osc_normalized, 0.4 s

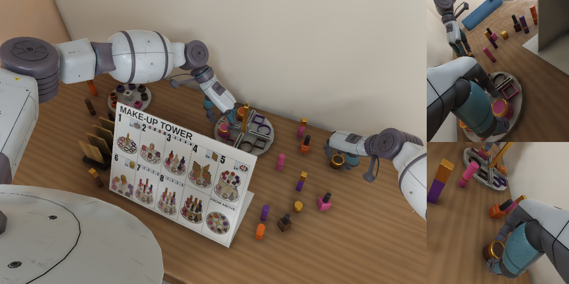R 827 -283 35, 19 -5 -98, 42 91 4, 22, tips 21 27 153, 23 84 155, 9 54 93. L 797 113 66, 0 -3 -100, 17 98 -3, 31, tips 21 -23 153, 22 -93 154, 9 -55 85. Base. Camera 134 -163 923, 54 25 -80, 40 -91 -1

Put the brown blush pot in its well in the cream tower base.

[-0.007, 0.029, 0.196, 0.000, 0.008, 0.035, 0.93, 0.009, 0.098, -0.021, 0.016, -0.087, -0.026, 0.001, 0.000, -0.038, -0.167, 0.494, 0.093, -0.035, 0.096, 0.392, 0.38, 0.000, 0.032, 0.000, -0.001, -0.028, 0.000, 0.000, 0.005, 0.028, 0.000, 0.000, 0.000]
